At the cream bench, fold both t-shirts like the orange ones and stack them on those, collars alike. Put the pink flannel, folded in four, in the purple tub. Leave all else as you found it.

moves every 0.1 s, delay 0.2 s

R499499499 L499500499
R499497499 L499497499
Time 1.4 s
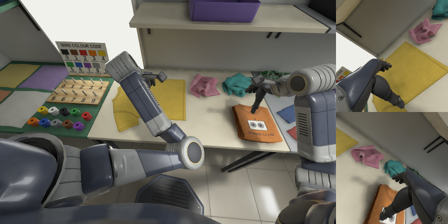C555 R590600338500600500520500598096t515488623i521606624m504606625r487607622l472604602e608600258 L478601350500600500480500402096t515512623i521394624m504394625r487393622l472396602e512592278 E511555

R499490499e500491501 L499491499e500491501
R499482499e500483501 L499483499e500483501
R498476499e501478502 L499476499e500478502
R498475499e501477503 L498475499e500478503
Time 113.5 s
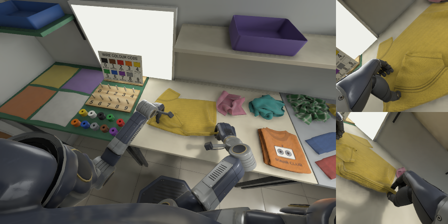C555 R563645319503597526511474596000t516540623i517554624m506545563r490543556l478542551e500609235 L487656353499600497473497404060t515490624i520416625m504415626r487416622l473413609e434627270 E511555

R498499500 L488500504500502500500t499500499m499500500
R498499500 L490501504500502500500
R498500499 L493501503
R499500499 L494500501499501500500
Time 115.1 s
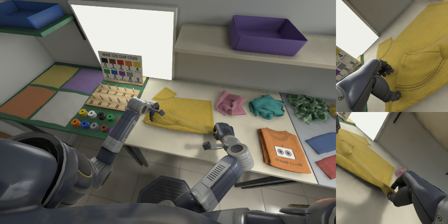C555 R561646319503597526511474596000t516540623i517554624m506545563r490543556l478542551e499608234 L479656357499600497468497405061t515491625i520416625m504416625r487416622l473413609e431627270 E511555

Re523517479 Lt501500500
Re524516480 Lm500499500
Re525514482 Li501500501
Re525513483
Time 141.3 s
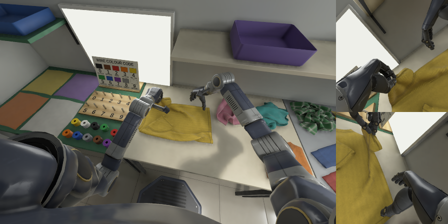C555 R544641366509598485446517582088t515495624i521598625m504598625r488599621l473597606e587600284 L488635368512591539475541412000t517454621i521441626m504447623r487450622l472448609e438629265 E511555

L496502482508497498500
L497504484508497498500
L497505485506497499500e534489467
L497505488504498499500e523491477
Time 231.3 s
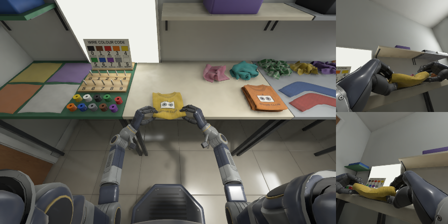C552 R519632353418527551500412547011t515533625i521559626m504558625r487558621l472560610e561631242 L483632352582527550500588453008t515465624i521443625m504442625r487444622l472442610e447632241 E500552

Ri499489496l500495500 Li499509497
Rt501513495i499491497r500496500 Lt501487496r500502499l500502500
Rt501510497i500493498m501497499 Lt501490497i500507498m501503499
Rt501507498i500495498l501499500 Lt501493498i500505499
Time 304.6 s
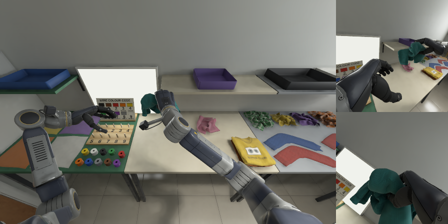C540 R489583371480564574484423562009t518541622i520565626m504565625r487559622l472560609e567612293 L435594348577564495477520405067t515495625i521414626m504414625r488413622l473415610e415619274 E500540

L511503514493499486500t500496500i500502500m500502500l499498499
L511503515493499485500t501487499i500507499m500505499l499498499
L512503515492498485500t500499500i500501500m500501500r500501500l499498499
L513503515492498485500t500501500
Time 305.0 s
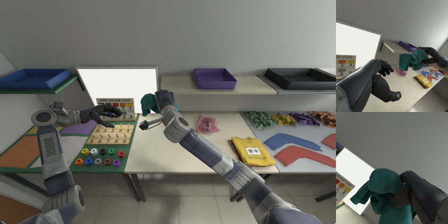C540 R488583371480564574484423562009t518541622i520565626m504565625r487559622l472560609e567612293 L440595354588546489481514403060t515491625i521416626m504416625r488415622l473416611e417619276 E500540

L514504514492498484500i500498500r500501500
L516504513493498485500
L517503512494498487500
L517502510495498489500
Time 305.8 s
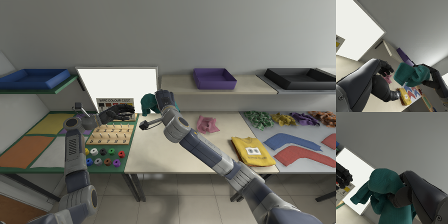C540 R488583371480564574484423562009t518541622i520565626m504565625r487559622l472560609e567612293 L453597366599505489489500401058t515490625i521417625m504417625r488416622l473418611e426622278 E500540

L523499501500500498500
L522499500
L519499499500500499500
L515499499
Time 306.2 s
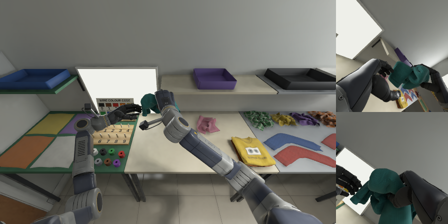C540 R488583371480564574484423562009t518541622i520565626m504565625r487559622l472560609e567612293 L463597367599501489489500401058t515490625i521417625m504417625r488417622l473418611e431624277 E500540

L511500499
hold
L502499498
hold
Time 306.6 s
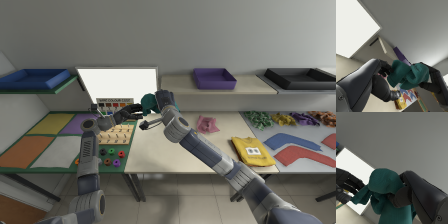C540 R488583371480564574484423562009t518541622i520565626m504565625r487559622l472560609e566612293 L468597367599500489489500401058t515490625i521417625m504417625r488417622l473418611e433625276 E500540

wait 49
L502499500i500499500r500499500
L504499500t500501500i500498500m500499500r500498500l499495499
L505499500
L505499500t500502500i500498500m500498500r500498500l500495498
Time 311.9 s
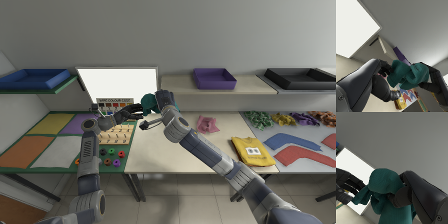C540 R488583371480564574484423562009t518541622i520565626m504565625r487559622l472560609e567612293 L469597367599500489489500401058t515490625i521417625m504417625r488416622l473417611e433626276 E500540

L505499501l500498499
L504499500
L503499499l500499500
Ll500499500
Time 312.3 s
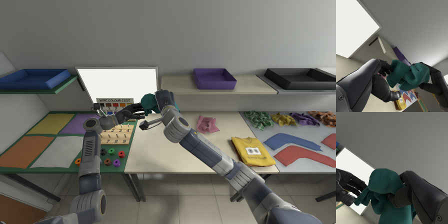C540 R488583371480564574484423562009t518541622i520565626m504565625r487559622l472560609e567612293 L470596368599500489489500401062t515491625i521415625m504415625r488414622l473415610e434625276 E500540

hold
Ll499498499
hold
Ll500498499
Ll500499499
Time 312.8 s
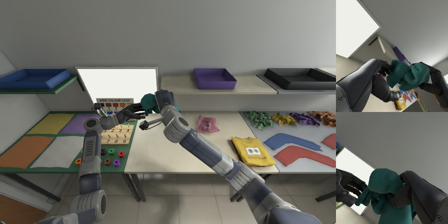C540 R488583371480564574484423562009t518541622i520565626m504565625r487559622l472560609e567612293 L471596368599500489489500401062t515491625i521415625m504415625r488414622l473415610e434625276 E500540

Lt500498500i500502500m500501500r500506500l499501499
Lt501490499i500506500m500503499r500507500l499502498
Lt500498500i500502500m500501500r500504500l499498498
Lt500489499i500507500m500505500r500504500l499502498
Lt499500500i500501500m500500501r500501500l499499499
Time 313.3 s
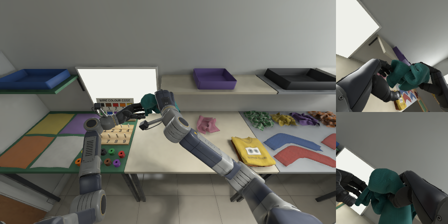C540 R488583371480564574484423562009t518541622i520565626m504565625r487559622l472560609e567612293 L471596368599500489489500401057t515489625i521417625m504416625r488419622l473419611e434625276 E500540

Lt500493499i500504500m500501500r500503500l500503500
Lt500501500m500503500r500501500l500501500
L501499498t500496500m500502500r500504500l500504500
Lt501489498i500506499m500504499
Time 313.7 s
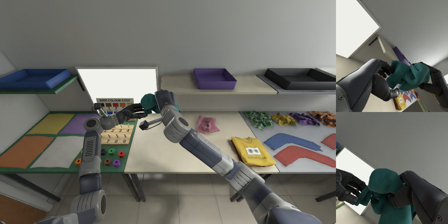C540 R488583371480564574484423562009t518541622i520565626m504565625r487559622l472560609e567612293 L471596368599500489489500401048t515483624i521421625m504418626r488421622l472419609e434625276 E500540

Lt500500501i500501500m500501500r500501500l500501500
L501499499t500502501i500502501m500503500r500501500l500501500
Lt499502501i500500501m500500501r500503500l500503500
Lt500492499i500504500m500502500r500504500l500504500
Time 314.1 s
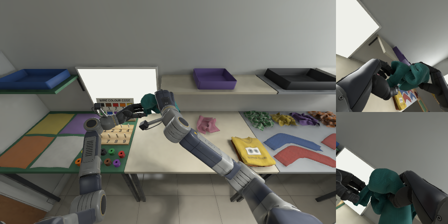C540 R488583371480564574484423562009t518541622i520565626m504565625r487559622l472560609e567612293 L471596368599500489489500401037t516475623i521426625m504422625r488425622l472423609e434626276 E500540

Lt500498500m500505500l500502500
L501499498t500501500
Lt500501500m500501500r499502500l500502500
Lt500492498i500504499m500500499r499503500l500504500
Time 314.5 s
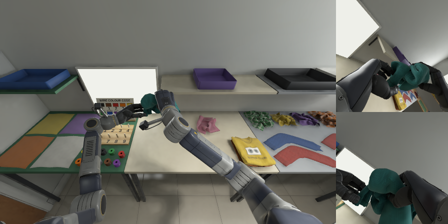C540 R488583371480564574484423562009t518541622i520565626m504565625r487559622l472560609e567612293 L471596368599500489489500401034t515474624i521428625m504424625r488428622l472426609e434625276 E500540

Lt501486497i500507499m500501499r500503500
Lt502479495i500511498m500504499
Lt502478493i500512497m500507499r500502500
L501499499t502483494i500510497m500507499r500503500l500503500
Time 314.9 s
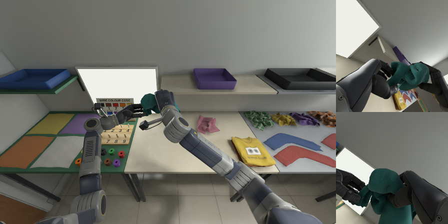C540 R488583371480564574484423562009t518541622i520565626m504565625r487559622l472560609e567612293 L471596368599500489489500401025t515469623i521432625m504426625r487431622l472429609e434626276 E500540

Lt501489496i499508498m500507499r500504500l500504500
L502499498t501490496i499509498m500505499r500504500l500505500
Lt501489495i499511497m500504499r500504500l501504500
Lt501488495i500512497m500503500r500504500l501504500
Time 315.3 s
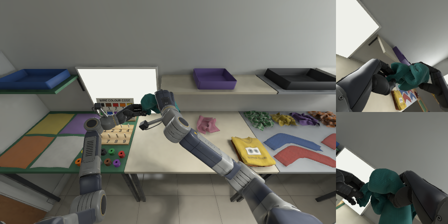C540 R488583371480564574484423562009t518541622i520565626m504565625r487559622l472560609e567612293 L471596368599500489489500401003t517454619i521439624m504434624r488434622l472432609e434626276 E500540

Li500512496m500503499
Lt501487494i500513496m500503500r500503500l500502500
L501500499t501486494m500503500l500502500
Li499514496
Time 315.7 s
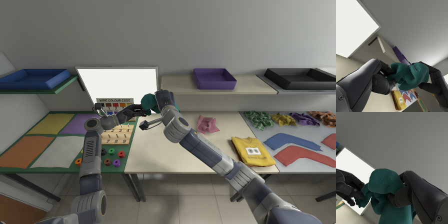C540 R488583371480564574484423562009t518541622i520565626m504565625r487559622l472560609e567612293 L472596367599500489489500401000t516454620i521439625m504438623r488439622l473437609e434626276 E500540

L501499498i499514495m500504499r500502500l500502500
L501499498t502485493i499516495l500502500
Lm500504499r500502500
Lt502484492
Li499516494m500504498r500501500l500501500
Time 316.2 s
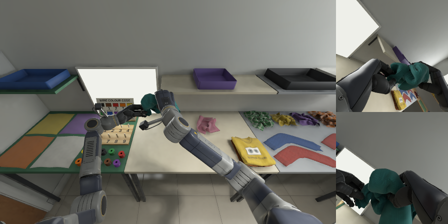C540 R488583371480564574484423562009t518541622i520565626m504565625r487559622l472560609e567612293 L472596367599500489489500401000t517454621i521440625m504440624r488442622l473441609e434626276 E500540

Lt502483492r500501500
Ll500501500
Lm501504499
Lr500501500l500501500
Lt501483492i498517494
Lt501482492
hold
Lt502482491m500504498r500501500l500501500
Lt502482491i500518493m500505498
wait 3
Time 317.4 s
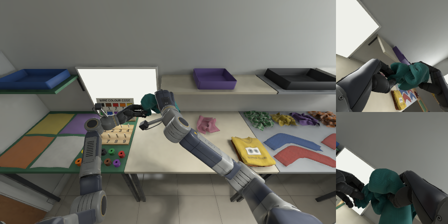C540 R488583371480564574484423562009t518541622i520565626m504565625r487559622l472560609e567612293 L472596367599500489489500401000t517454621i521439626m504441624r488445622l472443609e434626276 E500540

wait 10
R501497498 L501497499e496498500
R501492498e500493500 L501492499e496492500
R501485499e500485500 L500485498e499485501
R501479499e500480501 L500479498e500480501
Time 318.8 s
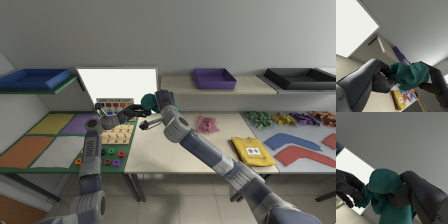C540 R489583371480564574484423562009t518541622i520565626m504565625r487559622l472560609e567612293 L472596367599500489489500401000t517454621i522439626m504441624r488445622l472443609e434626275 E500540

R501474498e499477503 L501474498e499478502
R500474498e499477503 L501474499e499478503
R500477498e499479501 L500478499e500479502
R500480499e500480500 L500481499e500480501
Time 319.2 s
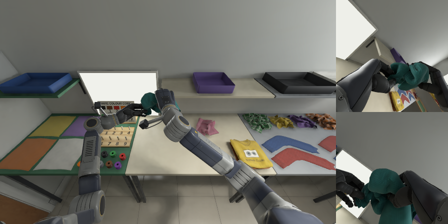C540 R489581371480564574484423562009t518541622i520565626m504565625r487559622l472560609e566612294 L472594367599500489489500401000t517454621i522439626m504441624r488445622l472443609e433627276 E500540

R500481499e500481500 L501481499e500480501
R501481499e500481499 L501480498e500480501
R501480498e500481499 L501480498e500479501
R501479498e500480500 L501479498e500479501
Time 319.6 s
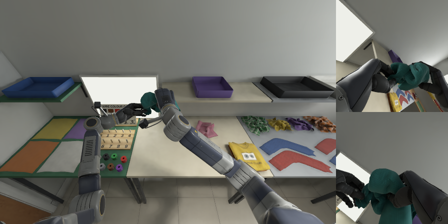C540 R488581371480564574484423562009t518541622i520565626m504565625r487559622l472560609e566612294 L472595367599500489489500401000t517454621i522439626m504441624r488445622l472443609e433626276 E500540

R501479498e500480500 L500479499e500479501
R501482499e500481499 L500482499e500480501
R501487499e501484497 L501487499e501482499
Re500492497 Le501490499
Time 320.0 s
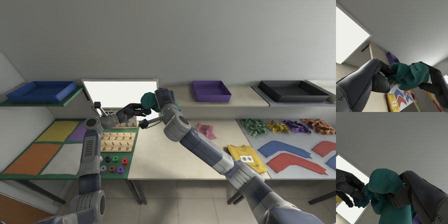C540 R489581371480564574484423562009t518541622i520565626m504565625r487559622l472560609e566612294 L472595367599500489489500401000t517454621i522439626m504441624r488445622l472443609e433626276 E500540

hold
hold
R500498499
hold
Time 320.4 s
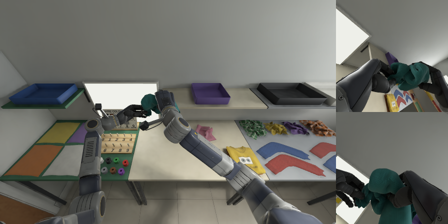C540 R489583371480564574484423562009t518541622i520565626m504565625r487559622l472560609e567612293 L472597367599500489489500401000t517454621i522439626m504441624r488445622l472443609e434626275 E500540

hold
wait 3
R504501499499500500500 L503498498501500500500
R506504499497500500500t502527487i500478492m501488496 L505497498
R509506499496499500500t500518492i500483494m500492497r500501500l500502500 L508496498502500501500
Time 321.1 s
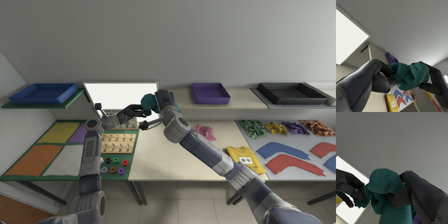C540 R488583371480564574484423562009t518541622i520565626m504565625r487559622l472560609e566612293 L472596367599500489489500401000t517454621i522439626m504441624r488445622l472443609e434626275 E500540

R512508498495499499500t498501500i500493498m500497499r500504500l500506500 L511496498503500502500
R515510498494498499500t497481502i500508499m500509499r501513499l500515500 L513494498504500503500
R517511498493498500500t497488502i500501499m500501499r501506499l500507500 L513493498505499504500
R519510499492498500500t497482501i500510500m500509499r500510500l501510500 L512493498505499504500
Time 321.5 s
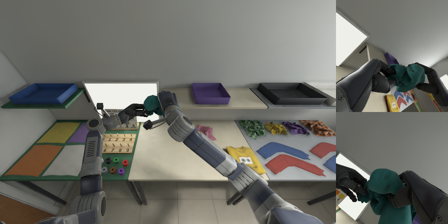C540 R492586371480569570483428567011t518539622i521565626m504565626r487561622l472562609e569612292 L475595367599502489489503401000t517454621i522439626m504441624r488445622l472443609e434626275 E500540

R519508499492498500500t498490500i500504500m500502500r500503500l500503500 L510493497505500504500
R518506498492498500500t498483499i500511500m500510500r500511500l500511500 L508492497505500505500
R518506497491498501500t499491499i500503500m500503500r500504500l500504499e515494499 L507491497505499506500
R519505497491498501500t499486499i500509500m500510500r500510500l500510499e516494498 L506491497506499506500
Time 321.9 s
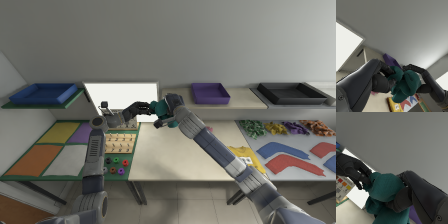C540 R500591371478576561480436574039t515519624i521573625m504573625r487572622l472574610e574613289 L480593367599509490489509401000t517454621i522439626m504441624r488446622l472443609e435626276 E500540

R520505496492498501500t501497500i500505500m500506500r500506500l500506500e515495497 L506491497506499506500
R520504496492498501500t501493501i500513500m500513500r500513500l501510500e514496496 L506491497506499507500
R520504495492498501500t501501501i500506500m500506500r500506500l500505500 L505490497506498507500
R519504495492498502500t500495500i500509500m500509500r500509500l501506499 L504490497506498507500
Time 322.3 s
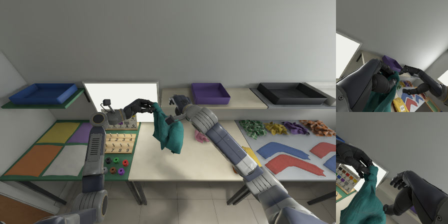C540 R508594369475583550479445581061t514505623i521581625m504582625r487582622l472585609e581611288 L482590366598519493490517402000t517453621i522439626m504441624r488446622l472443609e435625277 E500540

R519504495493497503500t500497500l500505498 L503491496505498507500
R519504495493497503500 L503491497505498506500
R519504494493498503500 L502491498504499505500
R519504494494498504500 L502491498504499505500
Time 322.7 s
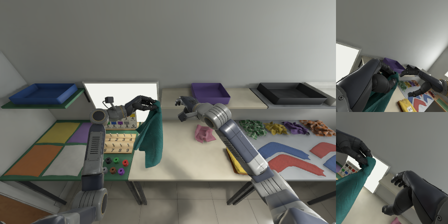C540 R516597367471588539477454586075t515502624i521592625m504592625r487592622l473591608e586610285 L484587366595530497490524403000t517453621i522439626m504441624r488445622l472443609e434624278 E500540

R519505494494498504500 L502491498504498506500
R519505493494499505500 L502491498504498506500
R519505493494499505500e509502489 L501491498504498505500
R518505492495499506500e508502488 L501492498503498504500
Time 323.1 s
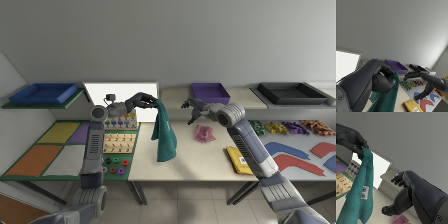C540 R524599365465589529476462589077t515500624i521593625m504593625r487594622l473592608e590611280 L485583365593538502490529405000t517453621i522439626m504441624r488445622l472443609e433623280 E500540

R518505492495499506500 L501491498503498504500
R518505491494499506500 L501491498503499505500
R518505491494499507500 L501492498503499505500
R519505491495500508500 L501492498503498504500
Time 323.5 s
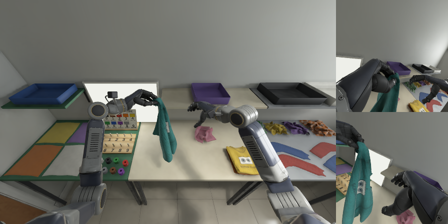C540 R532601362457588521478467592077t515500624i521593625m504593625r487594622l473592608e593613274 L485580366590544507491533406000t517453621i522439626m504441624r488445622l472443609e433622282 E500540

R518505491496500508500 L501492498503498504500
R516504491497500507500 L500492498502499504500
R513503492497500506500 L500493498501499503500
R509503494497500505500 L499495499501499502500
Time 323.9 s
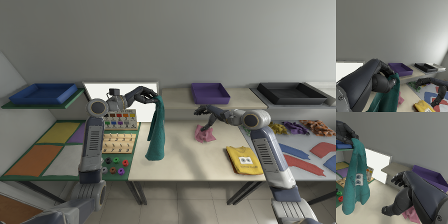C540 R540604358447583514481472594078t515501624i521593625m504593625r487594622l473592608e594617268 L486577366586550511491536407000t517453621i522439626m504441624r488445622l472443609e432620284 E500540

R506502495498500504500 L499497499501499501500
R503500497 L499498499
hold
L500499498
